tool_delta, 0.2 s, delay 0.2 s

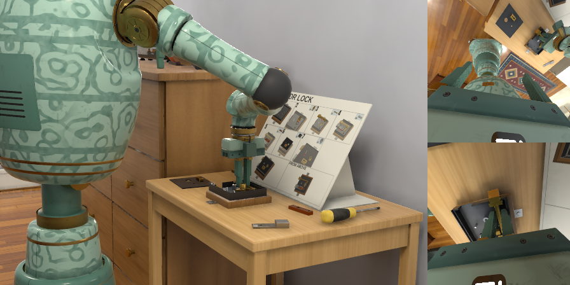R 82 396 1615, 0 100 0, 89 0 46, 12. L -194 94 1746, 8 98 -18, 76 -18 -63, 110. Base. Camera 1237, 0 18 98, 100 -1 0

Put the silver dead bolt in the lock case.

R480497453500500503511 L500500500 B500500500
